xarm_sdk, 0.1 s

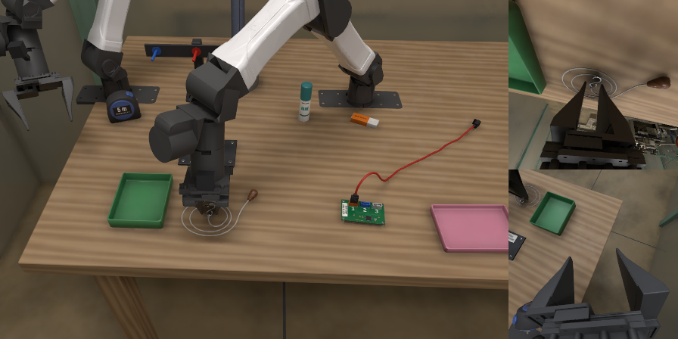R 310 -342 121, 64 29 -71, 51 -85 12, 75. L 428 -28 14, 36 -3 -93, -5 100 -5, 24. Camera 938 80 650, -69 -3 -72, -4 100 -1
right.set_servo_cartesian([310.2, -341.5, 121.0, 170.4, -43.7, 37.9])
right.set_gripper_position(850)
left.set_servo_cartesian([428.1, -28.0, 14.2, -177.0, 21.2, -175.8])
left.set_gripper_position(275)

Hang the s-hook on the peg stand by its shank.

left.set_servo_cartesian([428.2, -28.0, 14.2, -177.2, 20.9, -175.9])
left.set_gripper_position(241)
